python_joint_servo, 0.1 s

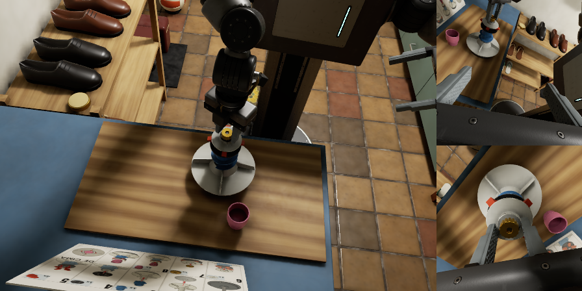R joints 134 16 -130 107 -54 33 -159, 505 -166 1051, 0 0 -100, 43 90 0, 37. L joints 72 63 -27 134 -62 37 -65, 374 189 1183, 4 -87 -49, -96 -17 22, 110. Torso joints 696. Base. Camera 997 -116 1743, -54 -8 -84, -21 98 5
right.servo_j([2.330, 0.287, -2.263, 1.864, -0.950, 0.575, -2.768])
right.gripper.move(0.037)
left.servo_j([1.263, 1.093, -0.469, 2.346, -1.083, 0.638, -1.142])
left.gripper.move(0.110)
torso.move(0.696)
base.move(0.000, 0.000, 0.000)

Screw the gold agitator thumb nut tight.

right.servo_j([2.331, 0.286, -2.261, 1.865, -0.951, 0.574, -2.762])
right.gripper.move(0.000)
left.servo_j([1.263, 1.094, -0.468, 2.346, -1.082, 0.638, -1.142])
